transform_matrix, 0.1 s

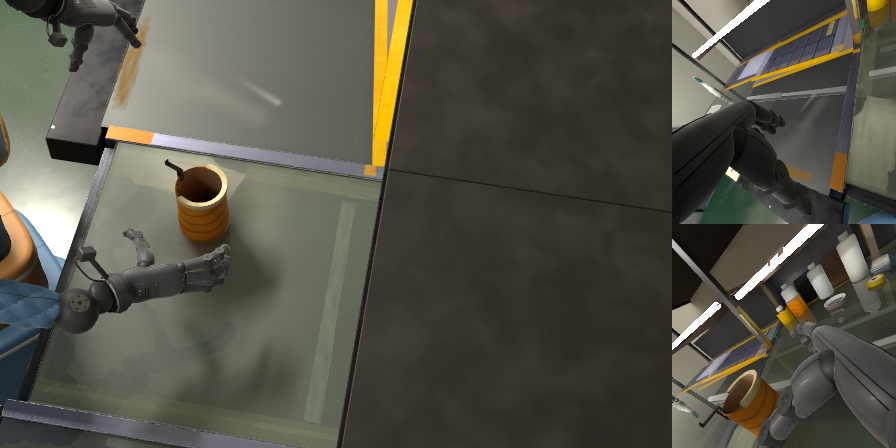R 289 -408 123, 73 63 -28, 65 -76 0, 96, tips 17 -36 107, 32 130 106, 6 131 108, -20 130 104. L 362 -48 216, 0 0 -100, -100 0 0, 96, tips 17 13 122, 29 -106 123, 6 -107 125, -18 -107 121. Camera -143 -1356 1713, 35 43 -83, 81 -58 4
right matrix: 0.212 0.650 0.730 0.289 0.178 -0.760 0.625 -0.408 0.961 -0.002 -0.277 0.123; gripper: 0.096; thumb: 0.017 -0.036 0.107; index: 0.032 0.130 0.106; middle: 0.006 0.131 0.108; ring: -0.020 0.130 0.104
left matrix: 0.000 -1.000 -0.003 0.362 -1.000 0.000 0.002 -0.048 -0.002 0.003 -1.000 0.216; gripper: 0.096; thumb: 0.017 0.013 0.122; index: 0.029 -0.106 0.123; middle: 0.006 -0.107 0.125; ring: -0.018 -0.107 0.121

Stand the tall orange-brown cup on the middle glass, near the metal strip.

done
